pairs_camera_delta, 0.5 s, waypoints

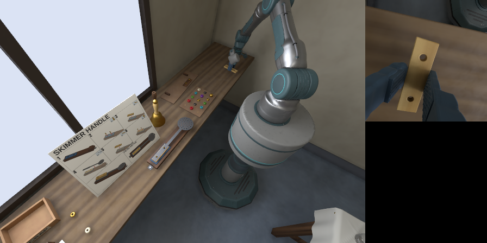R 372 -414 1328, -13 66 74, -64 51 -57, 29. Base. Camera 863, 5 -59 -81

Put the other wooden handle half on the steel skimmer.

position x=-114 y=+93 z=-140 rotation rx=+0.7 ry=-12.4 rz=-17.2 grip=-10 | base forward=+0 left=+0 turn_left=+0.0
